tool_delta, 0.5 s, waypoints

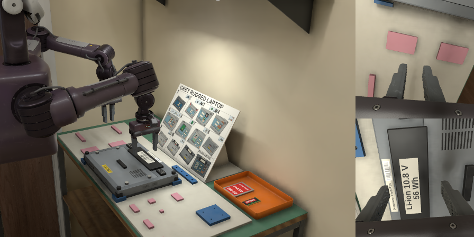R -117 688 1442, 0 100 0, -84 0 -54, 76. L -290 645 1657, 0 100 0, -78 0 -63, 23. Base. Camera 1564, 1 36 93, 100 -1 0

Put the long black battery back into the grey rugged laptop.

R636541457500500487500 L501500500500500500500 B500500500
